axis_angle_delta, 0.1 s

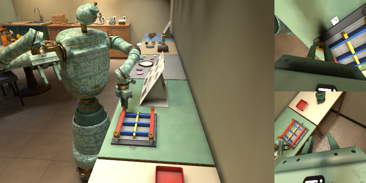R 460 -431 333, 64 -8 -76, -12 -99 0, 46. L 528 -77 66, 0 0 -100, 97 -23 0, 25. Base. Camera 1242 -743 652, -60 66 -45, 74 67 -2

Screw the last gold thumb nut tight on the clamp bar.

right position: 0.0 0.0 0.0
left position: -0.1 -0.1 0.0; rotation: 0.00 0.00 -1.00 26.0; gripper: 1.9
base: 0.0 0.0 0.0
